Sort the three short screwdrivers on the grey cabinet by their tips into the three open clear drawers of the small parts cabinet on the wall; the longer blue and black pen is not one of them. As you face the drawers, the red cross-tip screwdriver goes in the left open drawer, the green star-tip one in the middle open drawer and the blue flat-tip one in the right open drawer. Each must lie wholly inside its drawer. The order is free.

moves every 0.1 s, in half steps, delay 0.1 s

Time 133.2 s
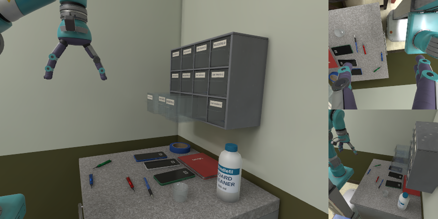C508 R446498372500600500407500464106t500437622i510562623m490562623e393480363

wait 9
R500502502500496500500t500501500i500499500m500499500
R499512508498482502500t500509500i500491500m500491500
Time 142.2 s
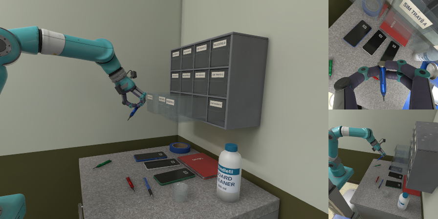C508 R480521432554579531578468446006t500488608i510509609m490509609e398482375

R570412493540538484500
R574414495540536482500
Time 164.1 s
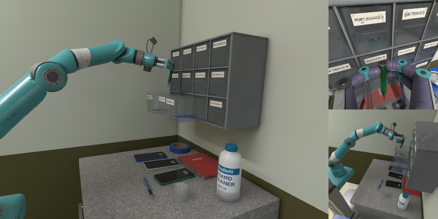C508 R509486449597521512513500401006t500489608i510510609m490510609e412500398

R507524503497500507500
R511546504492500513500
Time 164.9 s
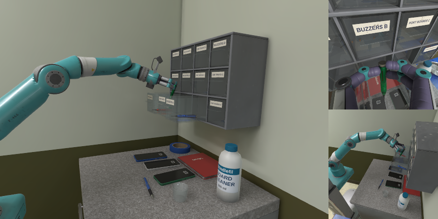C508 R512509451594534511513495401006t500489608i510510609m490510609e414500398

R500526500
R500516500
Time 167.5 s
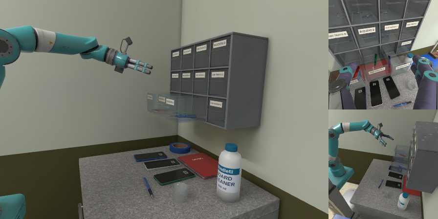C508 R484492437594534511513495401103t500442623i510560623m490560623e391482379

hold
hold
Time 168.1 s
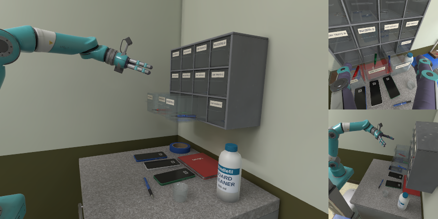C508 R484492437593534511513495401106t500436622i510563623m490563623e391482379

hold
hold
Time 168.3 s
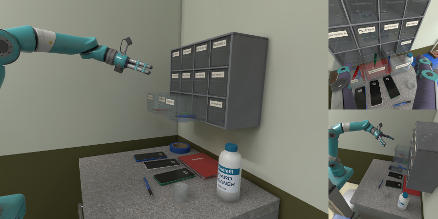C508 R484492437593534511513495401106t500436622i510563623m490563623e391482379

hold
hold
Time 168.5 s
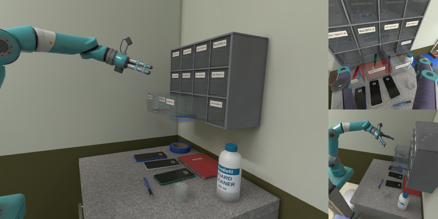C508 R484492437593534511513495401106t500436622i510563623m490563623e391482379

done
